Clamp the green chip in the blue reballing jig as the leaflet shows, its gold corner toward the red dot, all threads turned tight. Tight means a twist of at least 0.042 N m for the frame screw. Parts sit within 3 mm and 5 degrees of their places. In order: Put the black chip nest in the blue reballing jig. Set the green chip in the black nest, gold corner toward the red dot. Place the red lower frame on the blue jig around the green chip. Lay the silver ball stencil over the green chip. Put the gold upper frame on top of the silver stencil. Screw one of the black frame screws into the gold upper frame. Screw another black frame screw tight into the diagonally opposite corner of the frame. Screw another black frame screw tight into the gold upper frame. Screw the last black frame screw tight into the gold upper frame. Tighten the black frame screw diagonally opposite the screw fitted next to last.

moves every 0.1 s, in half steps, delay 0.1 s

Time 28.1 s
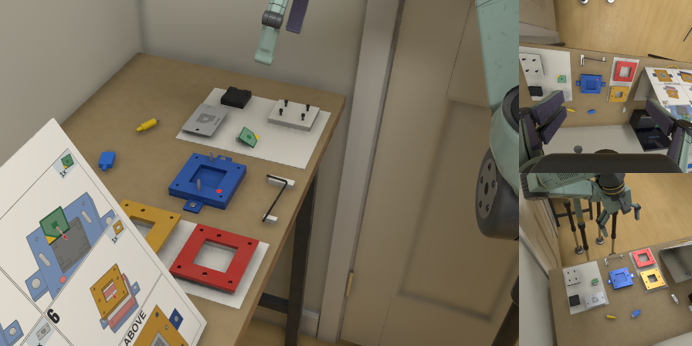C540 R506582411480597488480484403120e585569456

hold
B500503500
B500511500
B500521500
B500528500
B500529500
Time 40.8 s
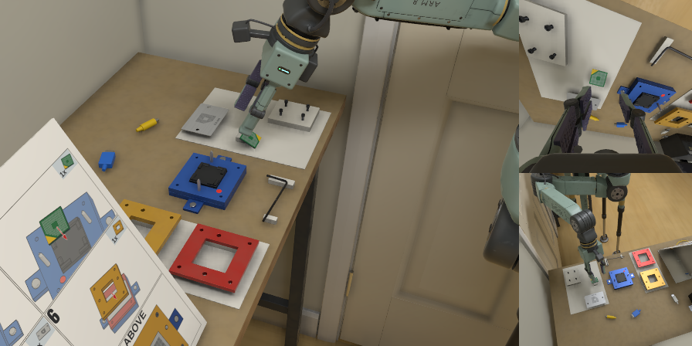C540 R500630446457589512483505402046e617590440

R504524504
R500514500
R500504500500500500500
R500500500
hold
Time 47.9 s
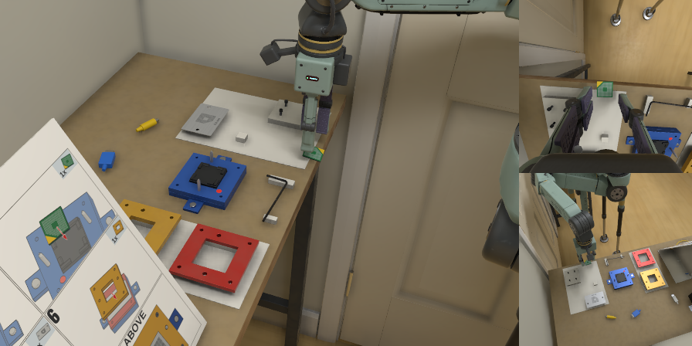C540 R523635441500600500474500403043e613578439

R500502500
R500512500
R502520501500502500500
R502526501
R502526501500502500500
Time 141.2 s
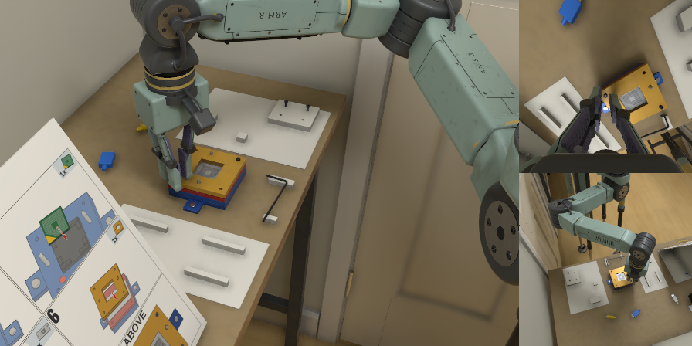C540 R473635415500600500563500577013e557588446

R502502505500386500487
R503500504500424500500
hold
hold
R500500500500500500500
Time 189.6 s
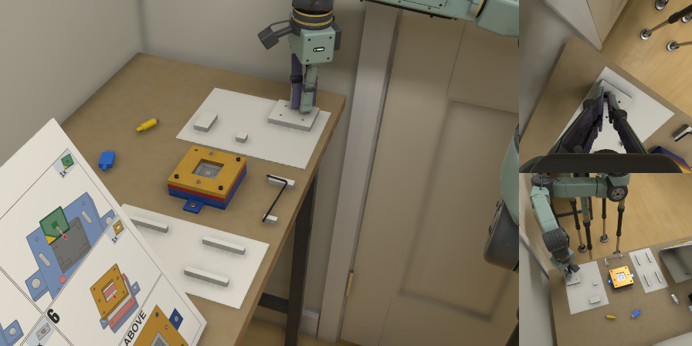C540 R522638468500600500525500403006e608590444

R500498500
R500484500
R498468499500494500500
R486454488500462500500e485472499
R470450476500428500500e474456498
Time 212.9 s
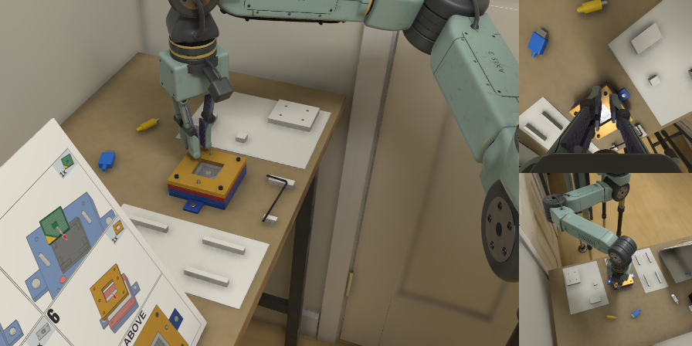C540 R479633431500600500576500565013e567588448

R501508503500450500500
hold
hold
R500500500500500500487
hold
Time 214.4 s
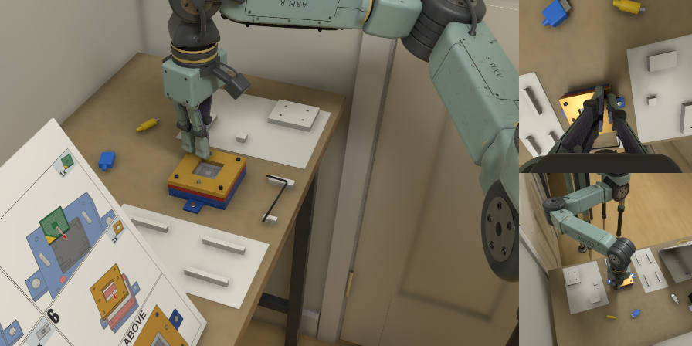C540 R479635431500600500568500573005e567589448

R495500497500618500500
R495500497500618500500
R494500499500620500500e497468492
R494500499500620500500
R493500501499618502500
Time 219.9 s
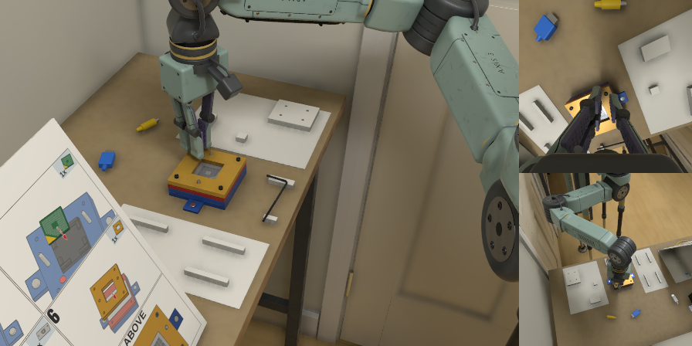C540 R479634431500600500561500579013e567589448

hold
hold
R500500500500500500487
hold
hold
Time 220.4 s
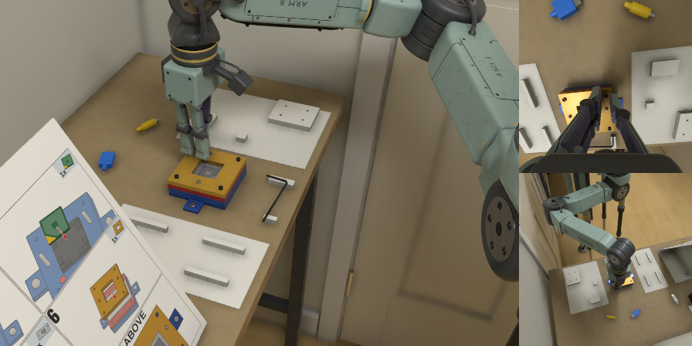C540 R479635431500600500542500591013e567591449

hold
hold
hold
hold
hold
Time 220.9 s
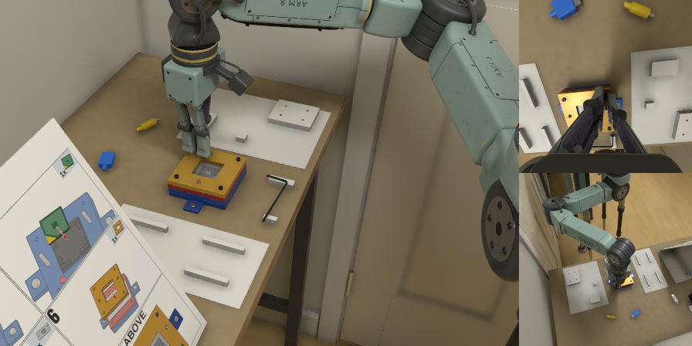C540 R479635432500600500542500591005e567591449

R499500497500526500500
R497500496500570500500
R496500494500604500500
R496500496500618500500
R493500496500618500500
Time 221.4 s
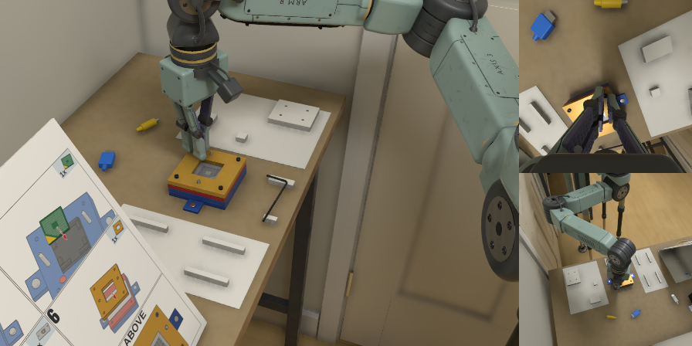C540 R479635431500600500582500557005e567587448

R493500496500622500500
R494500499500622500500
R493500501500620500500
R493500501500622500500
R494500504501620503500
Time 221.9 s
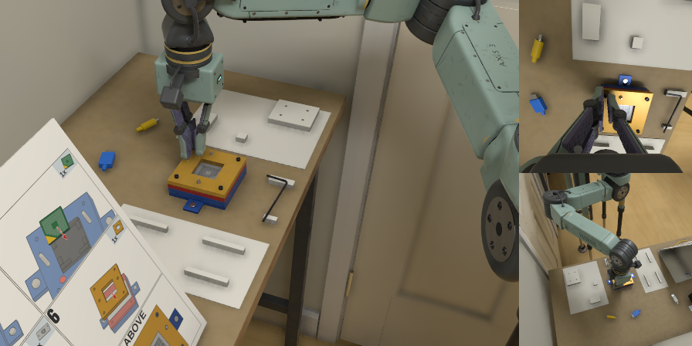C540 R477635431501600500594499466005e566582447

R494500504501622503500
R496500504500618500500
R497500505500618500500e499492497
R497500505500622500500
R499498506500620500500e504492497
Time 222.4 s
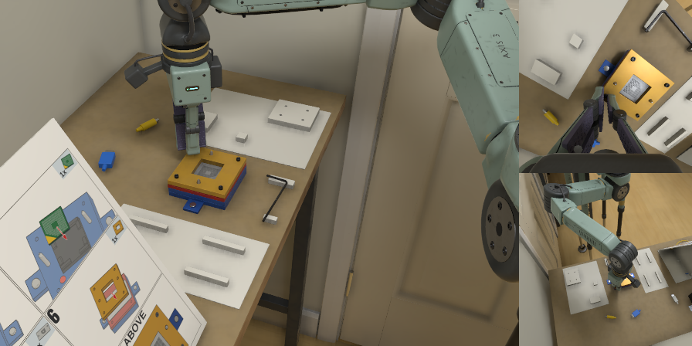C540 R476635432500600500516500401005e566576445

R502498505502618501500e504504502
R502498505502620501500
R504498504500620500500e505504503
R504498504500622500500e505506503
R505498503500622500500
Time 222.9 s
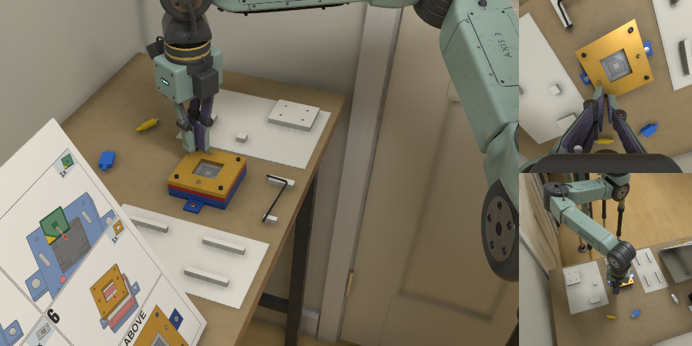C540 R477635434500600500416500446005e567576445

R506498501500620500500e507496499
R506498501500622500500e506500501
R505498498500622500500e507496499
R506498496500620500500e504502502
R504498497500594500500
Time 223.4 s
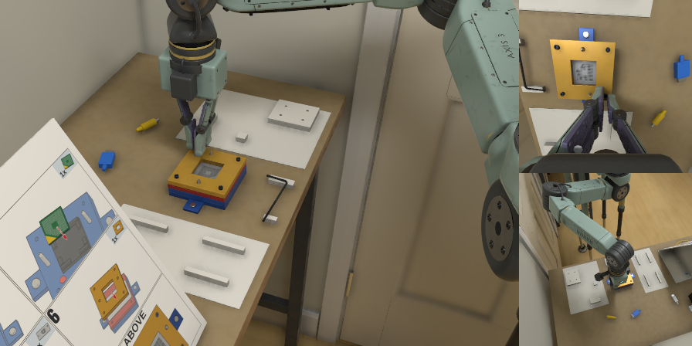C540 R479635434500600500412500548005e569576445

R503498499500550500500
hold
R500498500
hold
hold
hold
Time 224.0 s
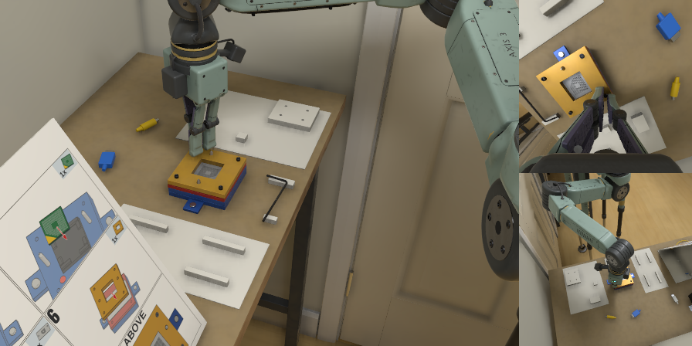C540 R479635433500600500432500574005e569575445

hold
R500496500
hold
hold
R500496500500500500510
R500496500500500500507
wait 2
R500498500500476500500
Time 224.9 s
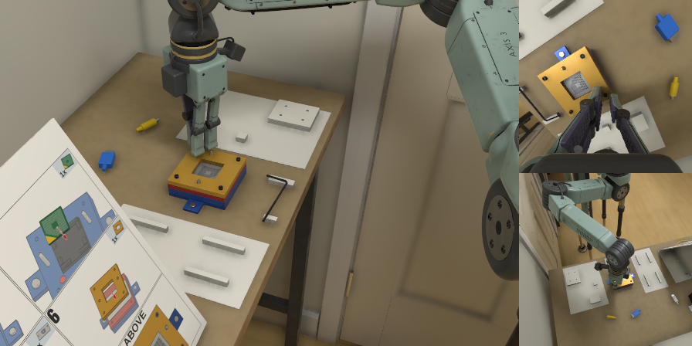C540 R479634433500600500432500574013e569575445

R499490502500432500500
R496488503500398500500e494528508
R494492504500386500500e487534509
R493498501500388500500
R494500499500384500500
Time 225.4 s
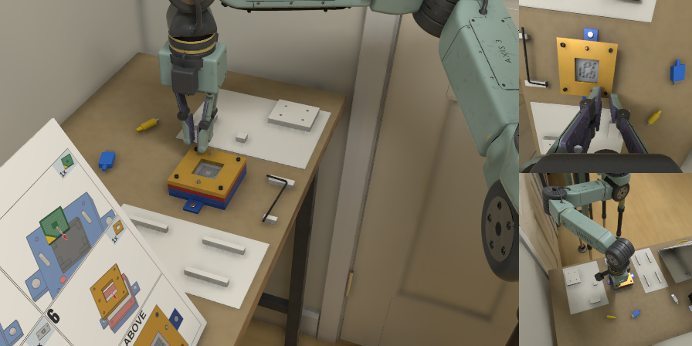C540 R478633434500600500401500513013e568580446

R494500499500384500500
R495500497500384500500
R495504497500386500500
R496510496500388500500
R496514494500386500500
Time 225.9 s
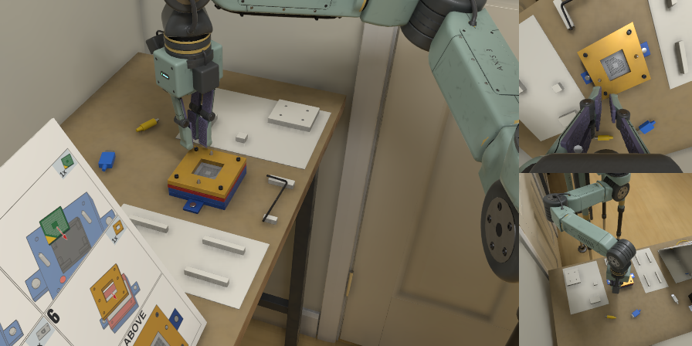C540 R477633433500600500437500422013e565586448

R497510492500386500500e495512502
R499504493500386500500e501492498
R501500494502384501500
R502500496502408501487
R501500498500454500500
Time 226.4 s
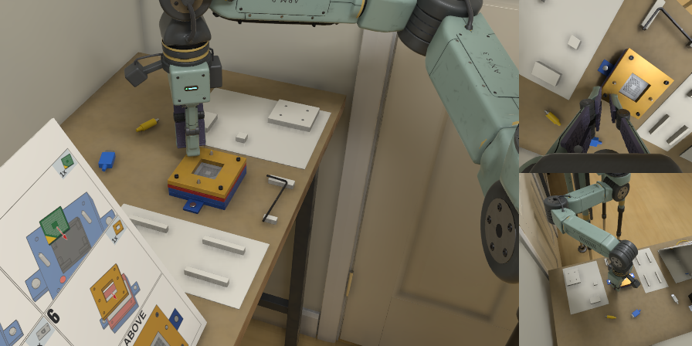C540 R476635432500600500532500405013e564588448

hold
hold
R500498500500500500500
hold
R500498500500524500500
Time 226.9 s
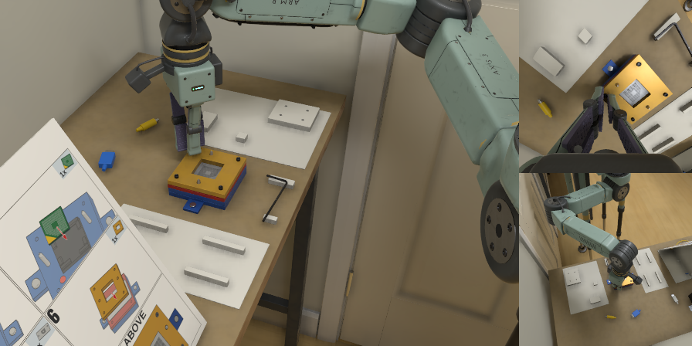C540 R477635432500600500542500409005e564589448

R498498504500566500500
R500498504500600500500
R499498506500612500500
R501502507500600500500
R502502505500570500500
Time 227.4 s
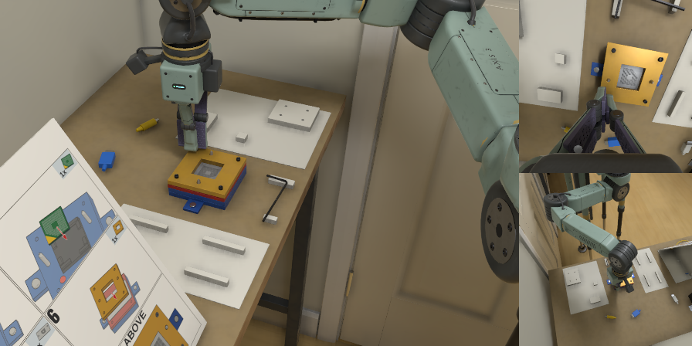C540 R476634433500600500475500403000e565585447

R502502501500546500500
R502502501500524500500
hold
R500502500500502500500
hold
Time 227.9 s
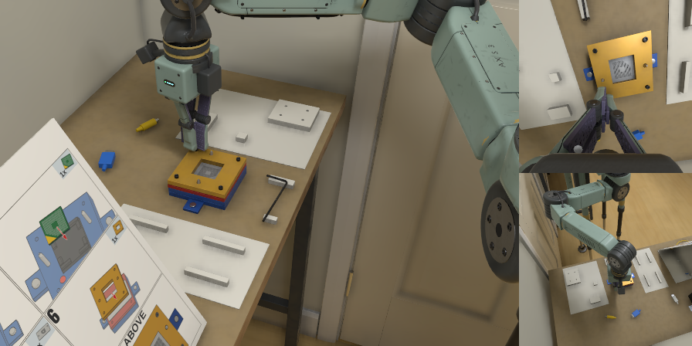C540 R477634433500600500449500414000e566583447

hold
R500500500500500500510
R500500500500500500507
hold
hold
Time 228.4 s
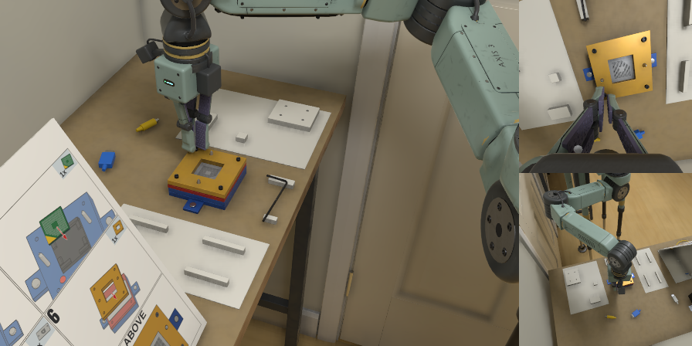C540 R477634433500600500448500415013e566583447

hold
hold
R500500500500486500500
R499502497500442500500
R498504495500400500500
R498502495500380500500
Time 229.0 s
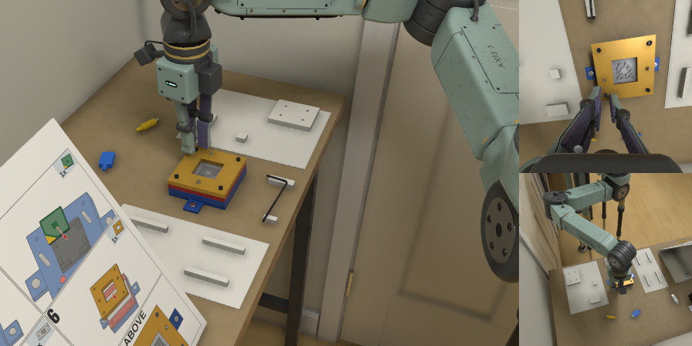C540 R477635433500600500463500407013e565584447

R498502495500388500500
R500500496500432500500
R499500497500476500487
hold
R500500500500500500500
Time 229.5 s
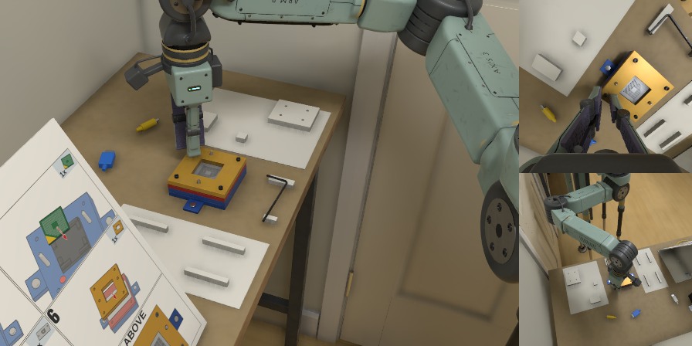C540 R476635432500600500533500405011e564588448

hold
hold
hold
hold
hold
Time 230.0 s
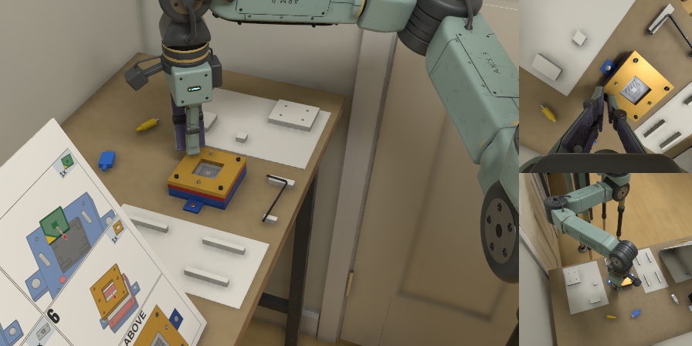C540 R476635432500600500533500406005e564588448

R502500501500512500500
R501500503500552500500
R500500504500580500500
R501500498500478500500
hold
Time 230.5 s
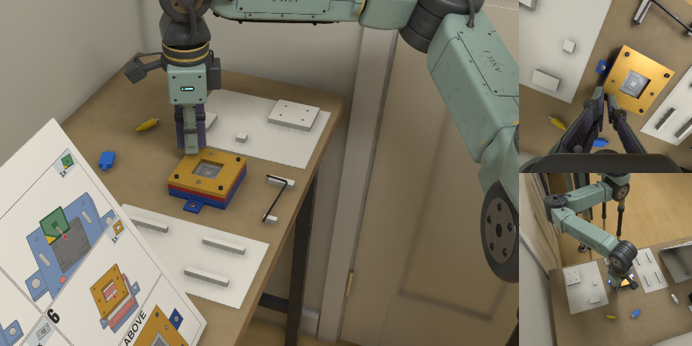C540 R476635432500600500500500400005e565586448

hold
hold
hold
R499500502500538500500
R498502504500578500500
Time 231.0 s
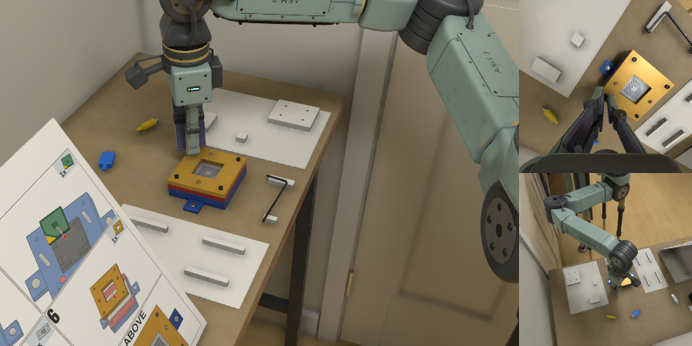C540 R476635432500600500521500402005e565587448

R500502504500598500500
R502502505500602500500
R502502505500600500500
R503502504500598500500
R503502504500598500500
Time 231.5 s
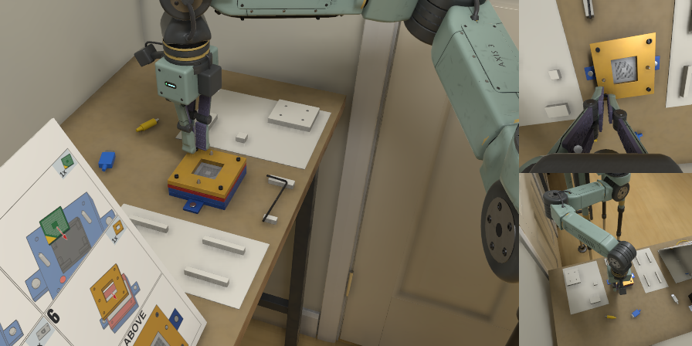C540 R477635433500600500446500416005e566583447

R504502502500598500500
R504502502500602500500
R504502502500602500500e507482495
R504502500500600500500
R504502500500600500500e507484495
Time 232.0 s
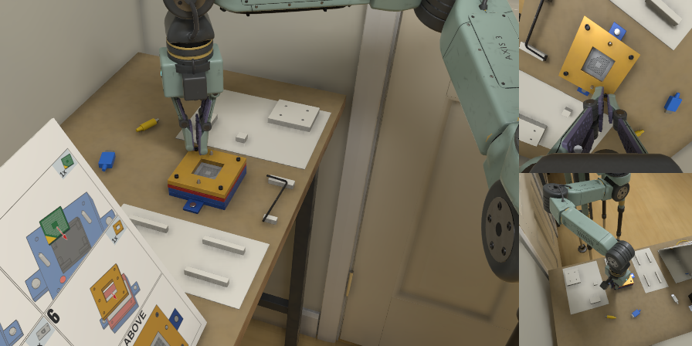C540 R478635434500600500401500487005e567577445

R505502498500600500500e505504503
R503502499500592500500
R503502499500560500500
R500502500500526500500
hold
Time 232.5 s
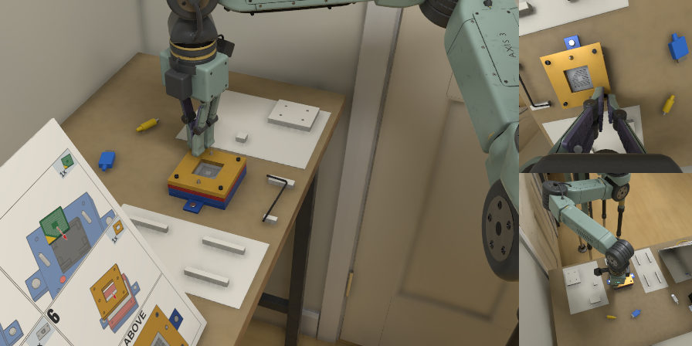C540 R479635433500600500416500554005e569575445

hold
R500502500500500500510
R500502500500500500507
hold
hold
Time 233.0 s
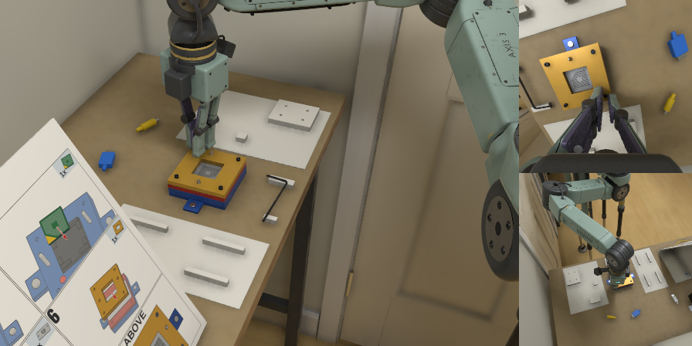C540 R479635433500600500417500555012e569575445

R500500500500496500500
R500490500500484500500
R502480501500468500500
R504478500500436500500
R507484499500408500503
